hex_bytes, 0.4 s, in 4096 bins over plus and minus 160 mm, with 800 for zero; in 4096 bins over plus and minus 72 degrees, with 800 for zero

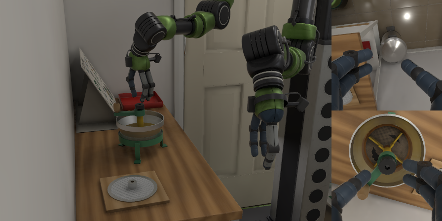R -91 363 1173, 0 100 0, 63 0 -78, 43, tips 0 -31 146, 12 30 147, -12 30 147. L 208 360 715, 0 100 0, 3 0 -100, 39, tips 0 29 146, 12 -28 147, -12 -27 147. Base. Camera 569, 0 34 94, 100 1 0

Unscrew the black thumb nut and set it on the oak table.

7FA8098C6800800800AC48008307F38007E47F38007E47F3800800800800800800AED800800800800800800800800800800800800
